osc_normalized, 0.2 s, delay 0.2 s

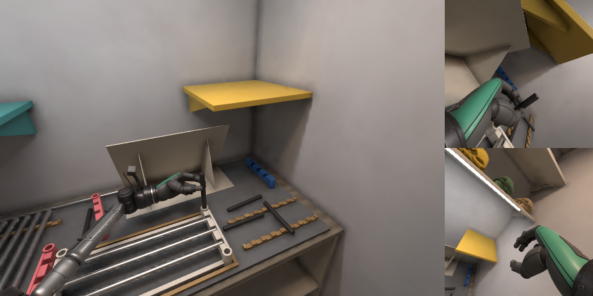R 359 -100 784, 56 31 -77, 67 37 64, 27, tips 15 26 124, 24 68 125, 6 68 125, -10 40 67, -21 39 59. L 565 304 146, 11 -99 -1, -99 -11 -2, 8, tips 14 -36 123, 18 -60 124, 5 -59 124, -10 -43 57, -21 -41 52. Base. Head 22 23. Camera 116 35 533, 83 35 -44, 38 -93 -2

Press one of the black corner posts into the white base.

[0.000, 0.000, 0.000, 0.000, 0.000, 0.000, 0.45, 0.000, 0.000, 0.000, 0.000, 0.000, 0.000, 0.000, 0.000, 0.000, 0.000, 0.000, 0.000, 0.000, 0.000, 0.000, -0.001, 0.000, -0.039, 0.000, 0.000, 0.000, 1.00, 0.000, 0.000, 0.000, 0.000, 0.000, 0.000, 0.000, 0.000, 0.000, 0.000, 0.000, 0.000, 0.000, 0.000, 0.000, 0.000, 0.000, 0.000, 0.000, 0.000]
